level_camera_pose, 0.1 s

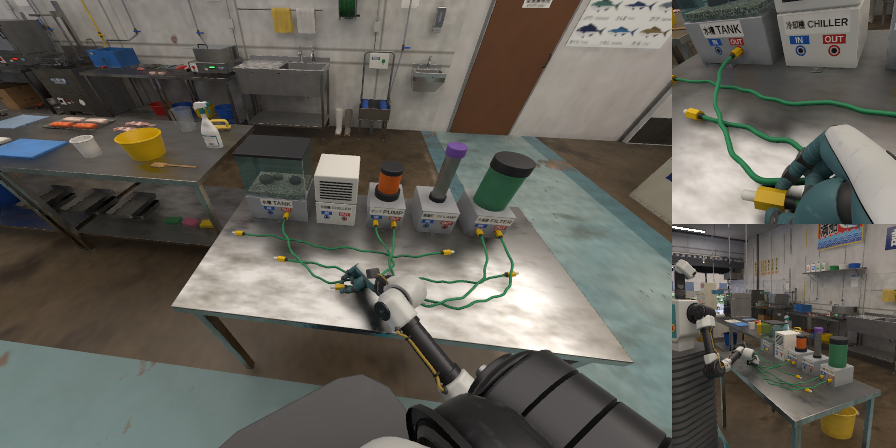R 29 630 376, -72 70 -5, -2 5 100, 5, tips 14 32 124, 15 61 125, 7 44 64, -10 41 57, -22 41 52. Base. Head -24 42. Camera 659, 1 69 72, 100 -1 0
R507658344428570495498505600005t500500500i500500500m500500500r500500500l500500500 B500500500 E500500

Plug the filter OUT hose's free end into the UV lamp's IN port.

R512652349421562503507504600000t501510497i501491498m500501498l500500499
